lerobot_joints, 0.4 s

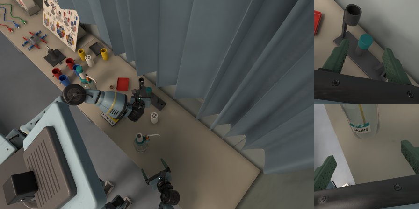R joints -2 34 -3 119 -101 61 -55, 356 -190 85, 36 79 -50, 91 -41 0, 110. L joints 104 3 -126 73 45 -73 -55, 648 99 172, 76 37 -54, 50 -86 11, 58. Torso joints 510. Base. Camera 219 -314 1282, 34 25 -91, 61 -79 1
{"right_j1.pos": -2.0, "right_j2.pos": 33.8, "right_j3.pos": -3.4, "right_j4.pos": 118.8, "right_j5.pos": -100.7, "right_j6.pos": 61.2, "right_j7.pos": -55.1, "right_grip.pos": 100, "left_j1.pos": 103.8, "left_j2.pos": 3.3, "left_j3.pos": -125.8, "left_j4.pos": 72.7, "left_j5.pos": 45.2, "left_j6.pos": -72.6, "left_j7.pos": -54.9, "left_grip.pos": 53, "t1.pos": 510.3, "forward.pos": 0.0, "left.pos": 0.0, "turn_left.pos": 0.0}

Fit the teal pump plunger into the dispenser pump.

{"right_j1.pos": -2.1, "right_j2.pos": 33.8, "right_j3.pos": -3.4, "right_j4.pos": 118.6, "right_j5.pos": -100.6, "right_j6.pos": 61.2, "right_j7.pos": -55.2, "right_grip.pos": 100, "left_j1.pos": 98.0, "left_j2.pos": 8.8, "left_j3.pos": -125.4, "left_j4.pos": 76.5, "left_j5.pos": 19.8, "left_j6.pos": -71.6, "left_j7.pos": -59.0, "left_grip.pos": 53, "t1.pos": 510.6, "forward.pos": 0.0, "left.pos": 0.0, "turn_left.pos": 0.0}
